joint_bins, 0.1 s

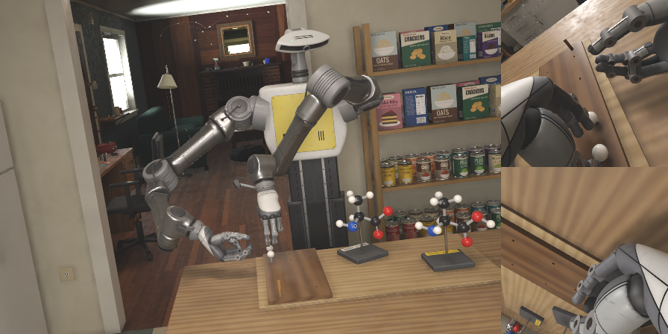R joints 35 55 -56 75 -44 59 -100, 597 -169 108, -1 99 14, 0 14 -99, 13, tips 16 36 134, 26 65 135, 7 65 135, -11 43 72. L joints 107 7 -117 113 65 -68 155, 488 -120 83, -10 -3 -99, -94 -33 10, 37, tips 14 -24 134, 26 -77 135, 7 -77 135, -11 -43 71. Torso joints 814. Base. Camera 2174 164 648, -97 -18 -19, -16 98 -12

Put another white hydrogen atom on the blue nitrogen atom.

128 128 128 128 128 128 128 31 128 128 128 128 128 128 128 128 128 128 128 128 122 128 130 127 125 124 127 72 128 126 128 128 130 128 128 130 128 128 128 128 128 128 128 128
